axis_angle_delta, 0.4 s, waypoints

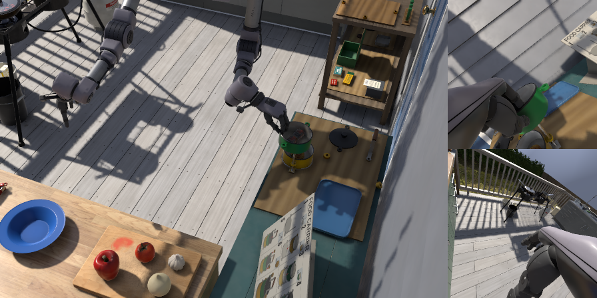R 576 -420 260, 13 -3 -99, -84 -53 -9, 96, tips 15 -12 123, 26 105 124, 5 106 125, -16 106 122, -40 102 103. L 444 395 219, 11 38 -92, -24 -88 -40, 0, tips 15 -40 123, 21 -53 125, 5 -52 125, -12 -42 56, -28 -40 51. Base. Camera 1830 454 1500, -69 -14 -71, -20 98 1

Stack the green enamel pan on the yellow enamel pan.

right position: 0.0 0.0 0.0
left position: -5.3 1.7 -1.6; rotation: 0.03 0.00 1.00 17.7; thumb: 0.5 -3.3 -1.9; index: -0.2 1.9 -1.0; middle: 0.0 1.9 -1.2; ring: 0.0 0.0 0.0; little: 0.0 0.1 0.0
